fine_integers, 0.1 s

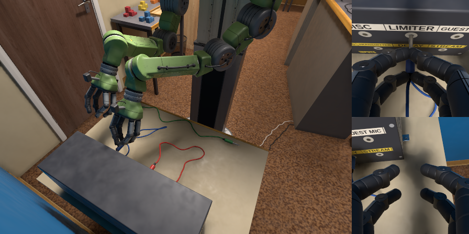R 587 -230 166, 63 -4 -77, -7 -100 0, 25, tips 18 -21 146, 18 21 147, -18 21 147, -18 -21 147. L 636 -83 137, 63 0 -77, 0 -100 0, 0, tips 18 2 145, 18 -6 146, -18 -8 147, -18 8 147. Base. Camera 877 272 662, -59 -34 -73, -48 88 -2
58652,-22964,16579,29382,-1000,10540,2505,1842,-2054,14638,1842,2051,14651,-1842,2112,14679,-1842,-2092,14678,63559,-8265,13657,-29573,-24,-10561,0,1842,243,14511,1842,-645,14568,-1842,-843,14654,-1842,828,14655,0,0,0

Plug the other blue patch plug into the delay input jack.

58669,-22960,16584,29384,-999,10540,2519,1842,-2011,14641,1842,2029,14645,-1842,2129,14701,-1842,-2082,14684,63739,-8286,13768,-29567,-19,-10598,37,1842,-2729,12332,1842,3654,11068,-1842,3655,11050,-1842,-3672,11052,9,1,1
